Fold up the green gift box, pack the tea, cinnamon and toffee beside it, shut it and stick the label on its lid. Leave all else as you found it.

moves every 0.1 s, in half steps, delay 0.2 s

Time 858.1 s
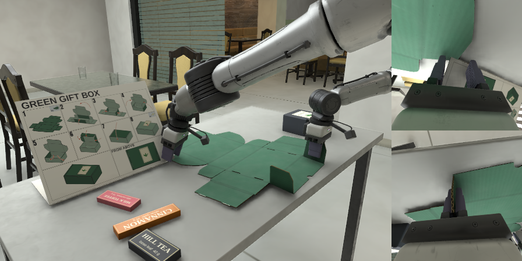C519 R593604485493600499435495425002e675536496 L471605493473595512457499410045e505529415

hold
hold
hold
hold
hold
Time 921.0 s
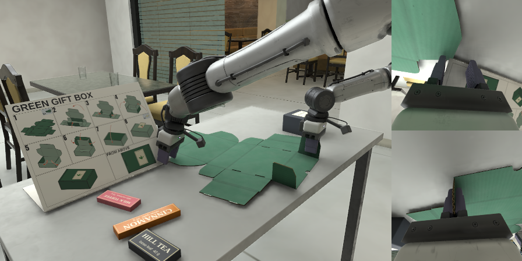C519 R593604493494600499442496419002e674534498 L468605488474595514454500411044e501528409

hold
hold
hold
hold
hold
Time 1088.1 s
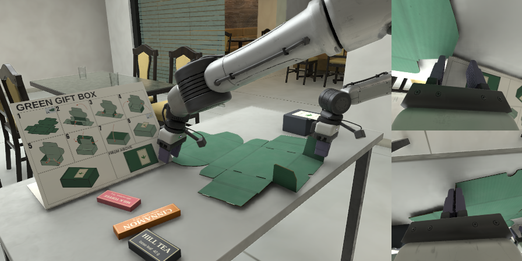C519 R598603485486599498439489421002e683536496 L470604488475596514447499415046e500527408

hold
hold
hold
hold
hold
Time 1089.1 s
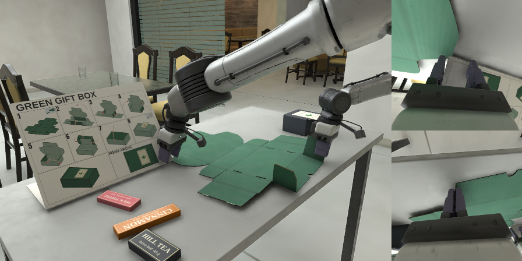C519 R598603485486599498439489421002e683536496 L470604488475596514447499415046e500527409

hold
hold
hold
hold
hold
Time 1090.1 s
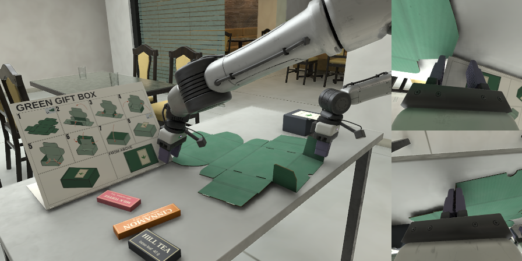C519 R598603485486599498439490421002e683536496 L470604488475596515447499415046e500528408

R529510487501504486500 L479512495511484495500
R528510486501504488500 L480512493512484494500
R528510486501504488500 L480512493512484494500
R528510486 L482512494512484494500
R527510483501504488500 L482514494511484495500
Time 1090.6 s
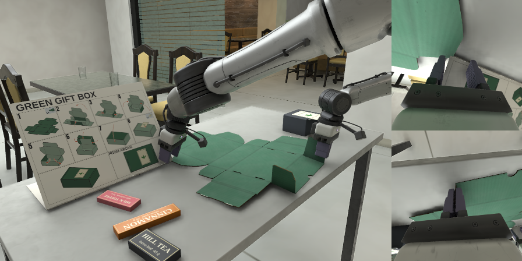C519 R598603482487599498437491423002e682537496 L470604489473595518452503412046e499528407

R527510483500504490500 L483514493511482495500
R525510483 L483514493511482495500
R525510483500504490500 L483514493509484494500
hold
L482512491504492498500
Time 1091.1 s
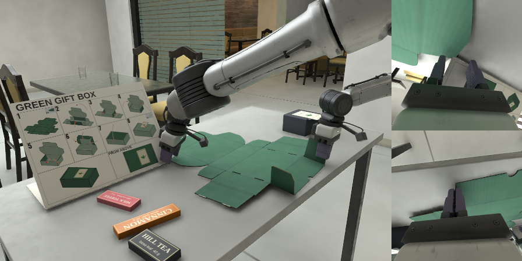C519 R597603480488599499436491424002e681538495 L470604490474594522460511409045e499529405

hold
R528510496501502488500
hold
hold
hold
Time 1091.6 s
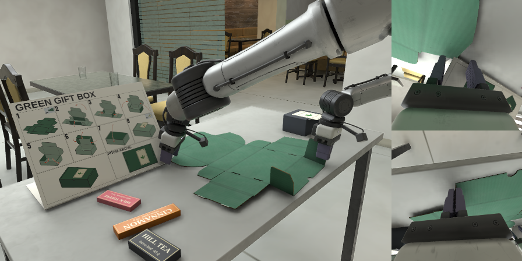C519 R597603479487599499435491424002e681538495 L470604490474594524463513408045e499530405

hold
hold
hold
hold
hold
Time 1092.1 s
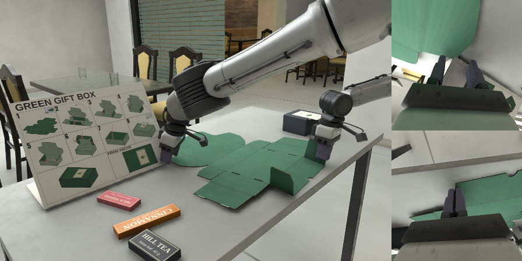C519 R597603479488599499435491424002e681538495 L470604490475594523463513408045e499530405

hold
hold
hold
hold
hold
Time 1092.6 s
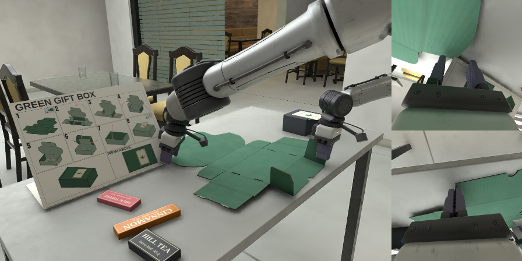C519 R597603479488599499435491424002e681538495 L470604490474594523464513408045e499530405

hold
hold
hold
hold
hold
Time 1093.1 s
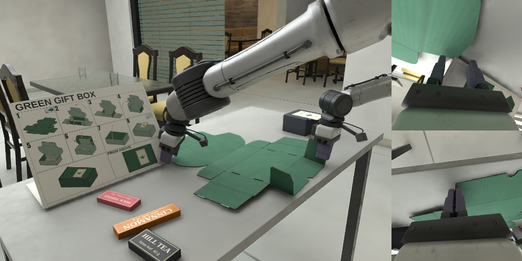C519 R597603479488599499435491424002e681538495 L470604490474594523464513408045e499530405

hold
L483512493
hold
hold
L483512493501496498510
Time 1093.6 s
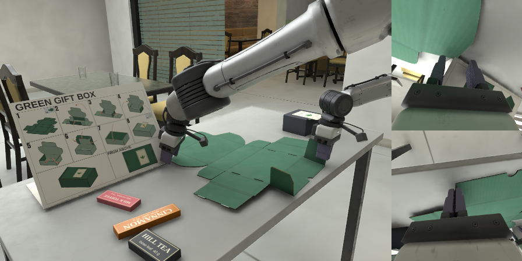C519 R597603479488599499435491424002e681538495 L470604490474594523464513408045e499530405

hold
hold
hold
L484512491502498501494
hold
hold
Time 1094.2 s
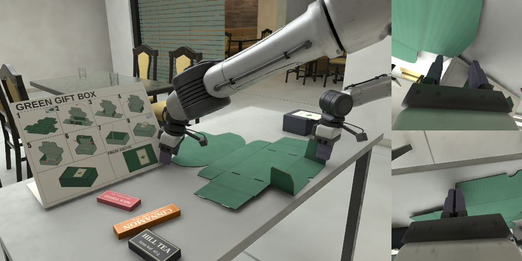C519 R597604479488599499435491424002e681538495 L469604490475594523465514407055e499530405

hold
hold
hold
hold
hold
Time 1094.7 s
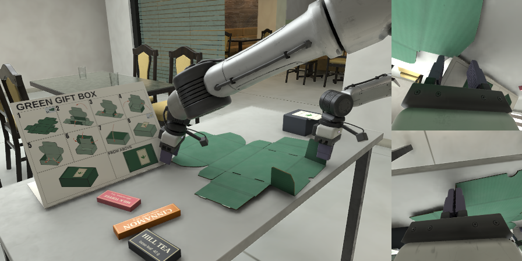C519 R597604479489599499435492424002e681538495 L470604490473594521465511407049e499529406

hold
hold
hold
hold
hold
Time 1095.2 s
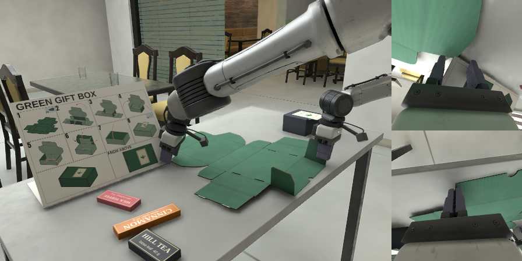C519 R597604479488599498435491424002e681538495 L470604490473594521464511407046e499529406

hold
hold
hold
hold
hold
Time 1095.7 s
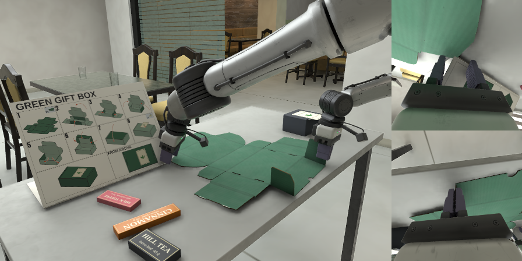C519 R597604479488599499435491424002e681538495 L470604490473594522464511407046e499529406

hold
hold
R526510495 L485514494505492496500
R526510492500504490500 L486514495508488496500
R526510489 L486514495511486496500
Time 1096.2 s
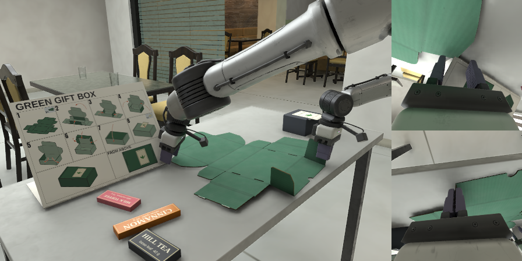C519 R597604479488599499435491424002e681538495 L470604490473594523463512408045e499530405

R527510487500504490500 L486516495511486496500
R527510487 L486516495511484496500
R527510487500504490500 L486516495511484495500
R527510487 L486516495509486494500
R527510487500504490500 L488516493509486494500
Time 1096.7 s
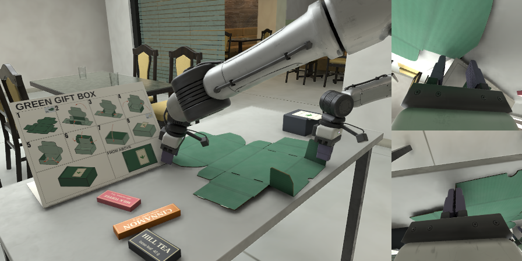C519 R597603477488599499434491425002e680538495 L470605490473593526471518406045e499531404

R525510486 L486516495509484494500
R525510486500504490500 L486518495509484494500e503502500
R525510486 L486518495509484494500
R525510486500504490500 L486518495509486494500
L485516494508488496500
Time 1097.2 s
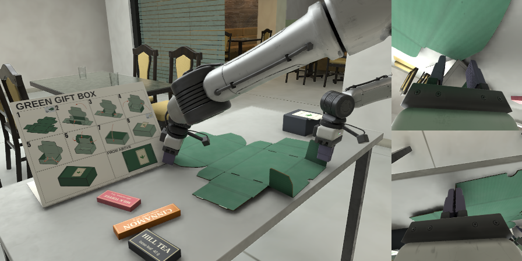C519 R597603476488599499433491426002e680539494 L471605491472591530479524405045e499531403

hold
hold
hold
R503500500500500500500 L503502500500500500500
hold
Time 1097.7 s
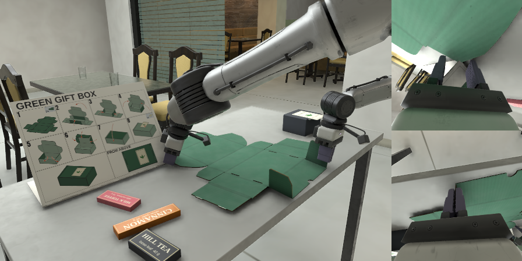C519 R597604474488599498433491427002e680540494 L471605491471590531484528405044e499531403

hold
hold
hold
hold
hold
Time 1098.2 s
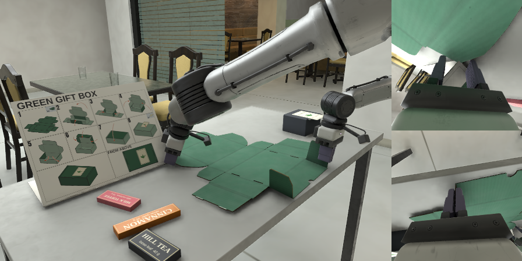C519 R597603474489599498433491427002e680540494 L472605491471590531484527405044e499532403

hold
hold
hold
hold
hold
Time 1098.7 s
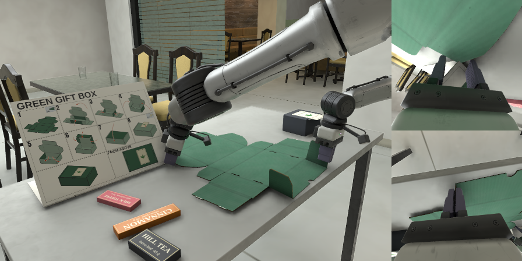C519 R597604474488599498433490427002e680540494 L472605491471590531484528405044e499532403

L498500499
hold
hold
hold
hold
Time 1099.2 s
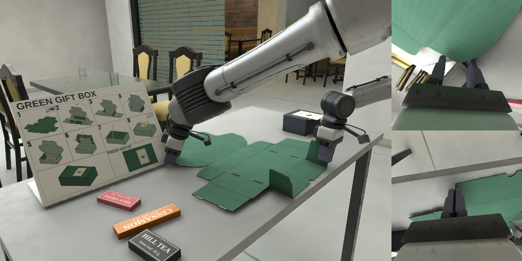C519 R597604474488599498433490427002e680540494 L472605491471590531484528405044e498531403

hold
hold
hold
hold
hold
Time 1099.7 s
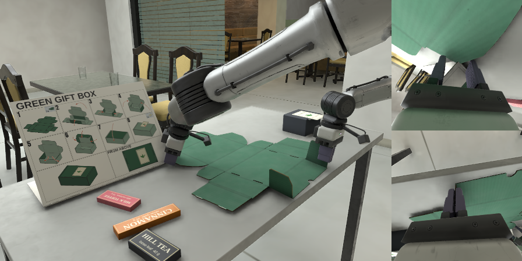C519 R597603474488599498433490427002e680540494 L472605491471590531484528405044e498531403

R503500500
hold
hold
hold
hold
hold
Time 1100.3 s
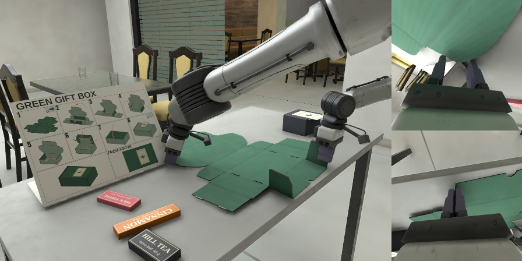C519 R597604474488599498433490426002e680540494 L472605491471590531484528405044e498531403

hold
hold
hold
hold
hold
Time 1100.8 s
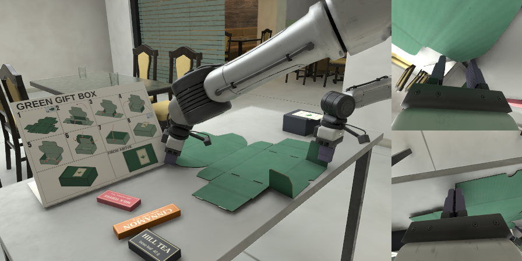C519 R597604474488599498433490427002e680540494 L472605491471590531484527405044e499531403

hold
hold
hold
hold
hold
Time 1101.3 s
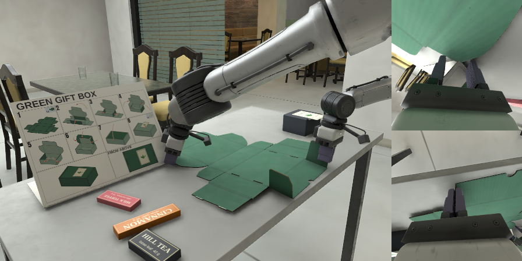C519 R597604474488599498433490427002e680540494 L472605491471590531484527405044e498531403

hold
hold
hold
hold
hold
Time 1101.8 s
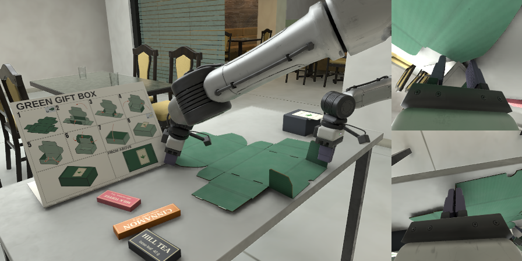C519 R597604474488599498433490427002e680540494 L472605491471590531484527405044e498531403

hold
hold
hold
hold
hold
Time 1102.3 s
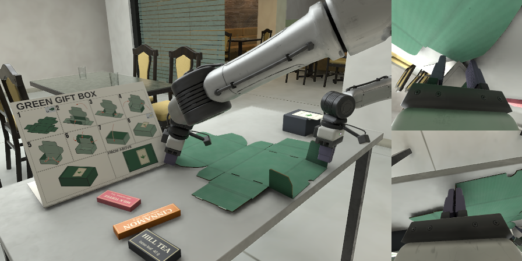C519 R597604474488599498433490427002e680540494 L472605491471590531484527405044e498531403

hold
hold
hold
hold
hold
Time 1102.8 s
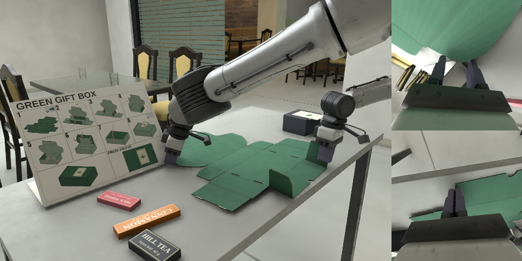C519 R597604474488599498433490427002e680540494 L472605491471590531484527405044e498531403

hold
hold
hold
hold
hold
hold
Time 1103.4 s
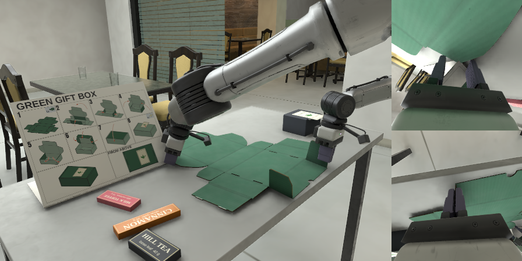C519 R597604474488599498433490427002e680540494 L472605491471590531484528405044e498531403

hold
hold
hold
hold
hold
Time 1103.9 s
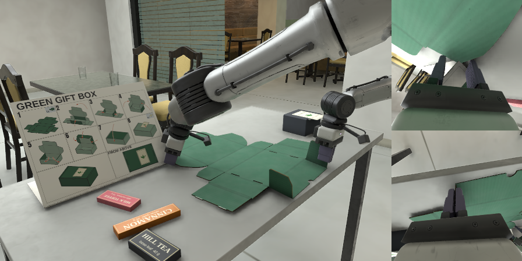C519 R597604474488599498433490426002e680540494 L472605491471590531484527405044e498531403

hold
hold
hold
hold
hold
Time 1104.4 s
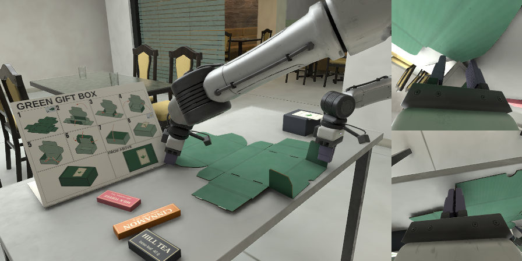C519 R597604474488599498433490427002e680540494 L472605491471590532484528405044e498531403

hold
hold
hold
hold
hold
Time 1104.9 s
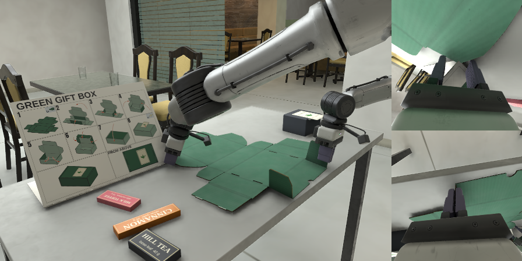C519 R597604474488599498433490426002e680540494 L472605491471590531484527405044e498531403

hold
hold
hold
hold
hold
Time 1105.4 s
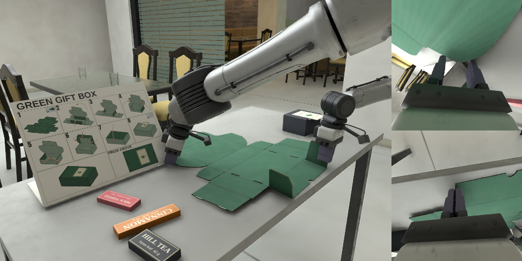C519 R597604474488599498433490426002e680540494 L472605491471590531484527405044e498531403

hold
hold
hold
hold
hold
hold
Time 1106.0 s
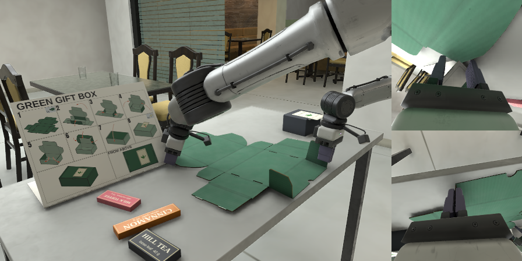C519 R597603474488599498433490426002e680540494 L472605491471590531484528405044e498531403

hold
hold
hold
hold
L497502500503498500494
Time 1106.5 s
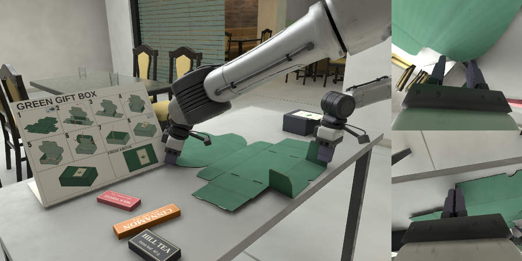C519 R597604474488599498433490426002e680540494 L472605491471590531484527405044e498531403

hold
L498504499501498498500
hold
L498504499501496498500
L499506502504492495494
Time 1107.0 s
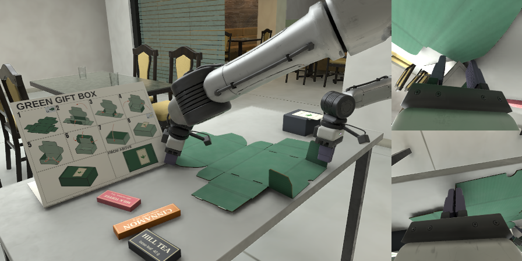C519 R597604474488599498433490426002e680540494 L472605491471590532485528405044e498532402

L500506500506492495500
L502508501508490493500
L498510499508490493494
hold
L496510499504496498495
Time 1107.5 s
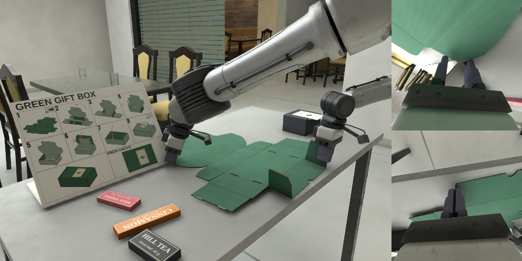C519 R596603474488599498433490426002e680540494 L472605491470590531485527405036e498531403

hold
hold
hold
hold
hold
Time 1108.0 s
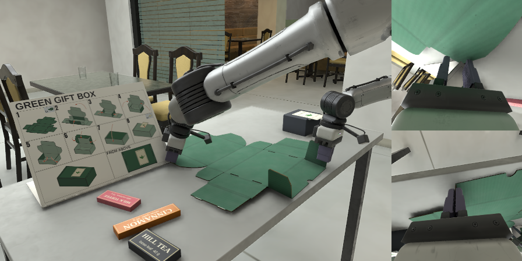C519 R596603474487599498433490426002e680540494 L472604492470590531488528405030e499531403

hold
L495510496501498498500
L495510496
hold
hold
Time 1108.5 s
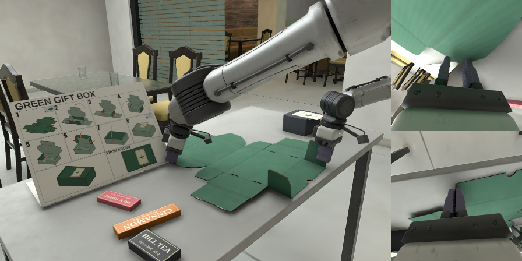C519 R596603474487599498433489426002e680540494 L472605492471590532488529405028e498532403

hold
hold
hold
hold
hold
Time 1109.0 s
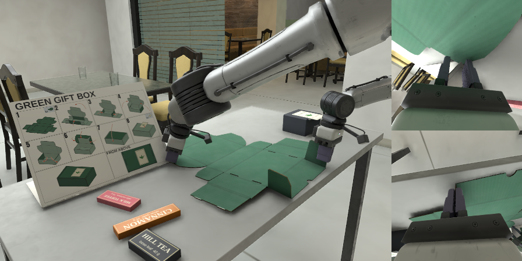C519 R596603474487599498433489426002e680540494 L472605492471590532488529405028e498532402

hold
hold
hold
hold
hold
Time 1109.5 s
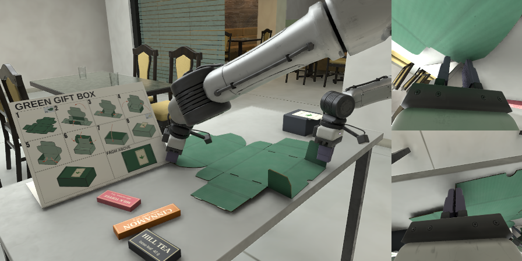C519 R596603474487599498433490426002e680540494 L472605492471590532488529405028e498532402

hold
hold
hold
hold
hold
